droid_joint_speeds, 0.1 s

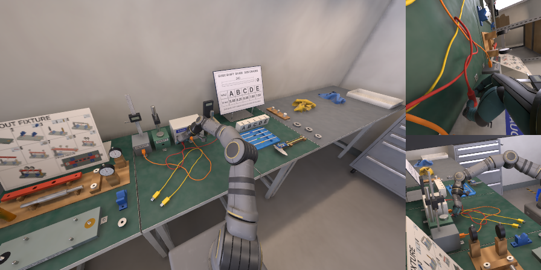R joints 40 55 46 65 8 53 -120, 639 -23 30, 50 0 -87, -1 100 0, 3, tips 15 28 90, 15 49 92, 6 37 54. Torso joints 430. Base. Camera 17 122 594, 71 -33 -63, -42 -91 0

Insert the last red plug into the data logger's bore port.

[-0.09, 0.08, -0.04, -0.19, -0.03, 0.08, 0.02, 1.00, 0.002, 0.021, -0.022, 0.010, -0.010, -0.020, 0.000, 0.000, 0.000, 0.000, 0.000, 0.000, 0.00]
